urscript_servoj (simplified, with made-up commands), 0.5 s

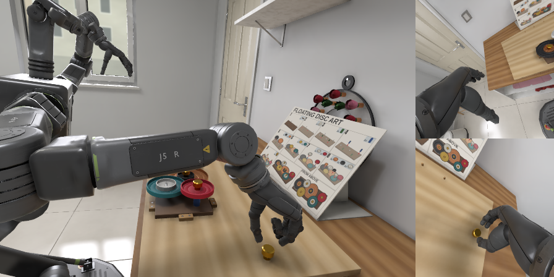R joints 133 90 -122 87 76 -60 23, 462 -616 69, -1 0 -100, 92 -39 -1, 30, tips 15 24 124, 24 70 125, 7 70 125, -10 40 66, -22 39 59. L joints 148 65 -73 124 -67 111 -115, 280 248 348, 0 0 -100, -100 0 0, 96, tips 15 12 123, 21 -106 124, 4 -106 125, -13 -107 122, -28 -104 102. Torso joints 218. Base. Camera 158 -883 372, 46 84 -27, 89 -46 7
right: servoj([2.3263, 1.5756, -2.1352, 1.5210, 1.3210, -1.0506, 0.4068])
right: rq_move(175)
right: set_thumb([0.015, 0.024, 0.124])
right: set_index([0.024, 0.070, 0.125])
right: set_middle([0.007, 0.070, 0.125])
right: set_ring([-0.010, 0.040, 0.066])
right: set_little([-0.022, 0.039, 0.059])
left: servoj([2.5883, 1.1272, -1.2726, 2.1689, -1.1607, 1.9292, -2.0045])
left: rq_move(0)
left: set_thumb([0.015, 0.012, 0.123])
left: set_index([0.021, -0.106, 0.124])
left: set_middle([0.004, -0.106, 0.125])
left: set_ring([-0.013, -0.107, 0.122])
left: set_little([-0.028, -0.104, 0.102])
set_torso([0.218])
set_base([0.000, 0.000, 0.0000])

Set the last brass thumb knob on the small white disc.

right: servoj([2.2926, 1.5759, -2.1515, 1.5231, 1.3141, -1.0021, 0.4263])
right: rq_move(165)
right: set_thumb([0.015, 0.022, 0.124])
right: set_index([0.024, 0.072, 0.125])
right: set_middle([0.007, 0.072, 0.125])
right: set_little([-0.021, 0.039, 0.059])
left: servoj([2.5883, 1.1260, -1.2728, 2.1688, -1.1606, 1.9291, -2.0036])
